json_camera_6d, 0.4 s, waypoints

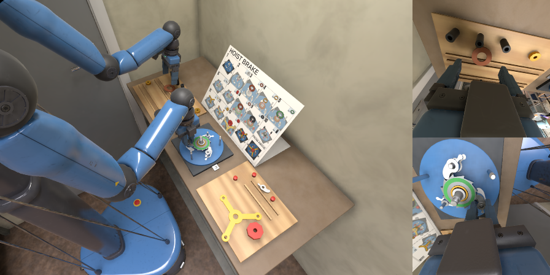R -74 11 903, 1 60 80, -79 50 -36, 20. L -179 -300 1103, -15 66 73, 52 69 -51, 87. Base. Camera 790, -1 -60 -80
{"right": {"position": [-0.074, 0.011, 0.903], "rotation": [0.616, 0.624, -0.481, -0.787, 0.499, -0.362], "gripper": 0.020}, "left": {"position": [-0.179, -0.300, 1.103], "rotation": [0.842, -0.301, 0.447, 0.517, 0.686, -0.512], "gripper": 0.087}, "base": [0.000, 0.000, 0.000]}

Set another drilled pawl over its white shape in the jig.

{"right": {"position": [-0.073, 0.014, 0.908], "rotation": [0.616, 0.624, -0.481, -0.788, 0.499, -0.362], "gripper": 0.035}, "left": {"position": [-0.179, -0.300, 1.103], "rotation": [0.842, -0.301, 0.447, 0.517, 0.686, -0.512], "gripper": 0.087}, "base": [0.000, 0.000, 0.000]}
